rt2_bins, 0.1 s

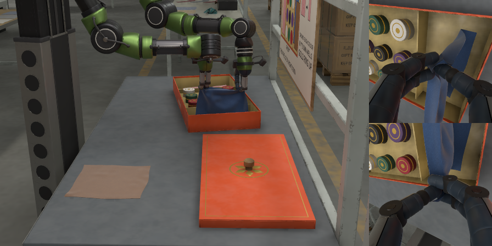R 484 97 976, -19 39 -90, 39 -81 -43, 0, tips 0 6 140, 12 5 144, -12 15 144. L 613 173 949, -19 40 -90, 38 -81 -44, 0, tips 0 13 142, 12 3 145, -12 -1 142. Base. Camera 1005 -1657 1480, -30 89 -34, 95 32 -2

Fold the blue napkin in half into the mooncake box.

0 127 131 125 128 128 128 255 128 128 128 128 128 128 128 128 128 127 130 125 128 128 128 255 128 128 128 128 128 128 128 128 128 128 128 128
